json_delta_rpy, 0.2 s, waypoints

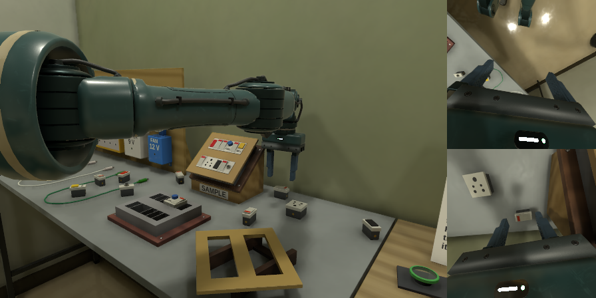R 481 -607 857, 0 1 -100, 54 84 1, 56. L 296 148 1029, 0 0 -100, 0 100 0, 110. Base. Camera -327 -431 1116, 97 -1 -22, -1 -100 0

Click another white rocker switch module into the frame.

{"right": {"position": {"x": 10.2, "y": -4.3, "z": -10.0}, "rotation": {"roll": -0.7, "pitch": -0.2, "yaw": -2.5}}, "left": {"position": {"x": -0.1, "y": 0.0, "z": -0.3}}, "base": {"forward": 0.0, "left": 0.2, "turn_left": 0.0}}
